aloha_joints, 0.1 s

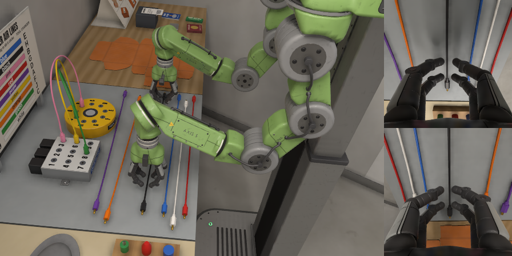R joints 7 -15 31 98 63 -151 55, 408 -237 48, 0 0 -100, 100 1 0, 14, tips 18 -14 146, 18 15 147, -18 15 146, -18 -15 146. L joints -3 -20 38 94 58 -146 61, 407 183 48, 0 0 -100, -100 1 0, 14, tips 18 15 146, 18 -15 147, -18 -15 147, -18 15 147. Torso joints 789. Base. Camera 306 867 839, -2 -76 -64, -99 -5 9
[-0.046, -0.350, 0.668, 1.636, 1.019, -2.544, 1.058, 0.11, 0.018, 0.015, 0.146, 0.018, -0.015, 0.147, -0.018, -0.015, 0.147, -0.018, 0.015, 0.147, 0.123, -0.262, 0.533, 1.712, 1.093, -2.631, 0.962, 0.11, 0.018, -0.014, 0.146, 0.018, 0.015, 0.147, -0.018, 0.015, 0.146, -0.018, -0.015, 0.146, 0.789, 0.000, 0.000, 0.000]

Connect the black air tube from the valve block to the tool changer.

[-0.027, -0.329, 0.623, 1.636, 0.981, -2.495, 1.011, 0.12, 0.018, 0.016, 0.146, 0.018, -0.015, 0.146, -0.018, -0.015, 0.146, -0.018, 0.015, 0.147, 0.141, -0.234, 0.478, 1.714, 1.047, -2.575, 0.898, 0.11, 0.018, -0.014, 0.146, 0.018, 0.015, 0.147, -0.018, 0.015, 0.146, -0.018, -0.015, 0.146, 0.789, 0.000, 0.000, 0.000]
